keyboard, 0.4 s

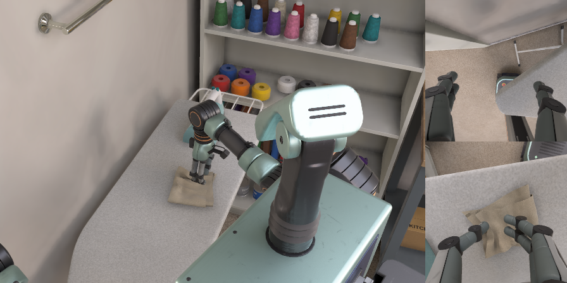R -3 1026 1074, 0 100 -2, -42 -2 -91, 25, tips 0 -21 145, 12 21 146, -12 21 146. L -409 1001 544, 0 100 0, 62 0 78, 126, tips 0 75 145, 12 -74 147, -12 -74 147. Camera 1962, 2 64 77, 100 -3 0

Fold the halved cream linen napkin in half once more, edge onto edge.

R> d6 f29 w8 e3 thumb 0 -3 1 index 0 2 1 middle 0 2 1
